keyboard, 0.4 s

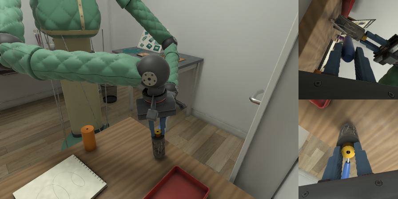R 39 347 424, 12 99 8, -99 13 -12, 22. L 78 396 579, -20 12 -97, 16 -97 -16, 23. Base. Camera 472, 2 48 88, 100 -3 0

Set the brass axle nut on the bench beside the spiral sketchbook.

R> s1 k5 q43 l3 x22 L> x9
